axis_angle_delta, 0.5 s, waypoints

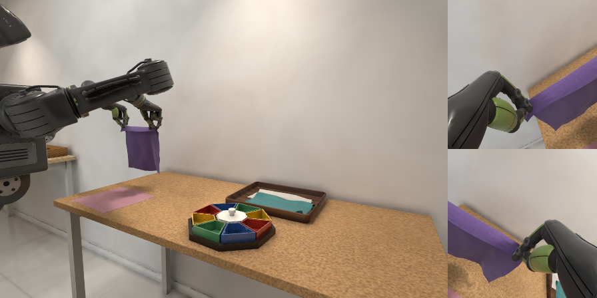R 567 -69 308, 24 5 -97, 97 0 24, 0, tips 12 56 119, 23 43 123, 5 69 124, -10 43 56, -22 42 51. L 580 140 307, 22 -7 -97, -97 2 -23, 0, tips 13 -44 120, 23 -43 123, 6 -54 122, -10 -43 56, -22 -42 51. Base. Camera -281 -955 386, 85 51 -14, 52 -86 1

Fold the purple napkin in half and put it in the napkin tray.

right position: -5.3 0.0 1.6; rotation: 0.34 -0.92 0.17 0.4; thumb: 0.7 2.1 -1.3; index: -0.5 -1.1 -0.6; middle: 0.0 -1.1 -0.3; ring: 0.0 0.0 0.0; little: 0.1 -0.1 0.1
left position: -5.3 0.0 1.7; rotation: -0.13 -0.99 0.09 0.6; thumb: 0.6 -2.2 -1.1; index: -0.5 1.2 -0.7; middle: -0.1 0.9 -0.4; ring: 0.0 0.0 0.0; little: 0.1 0.1 0.0
base: 0.0 0.0 0.0
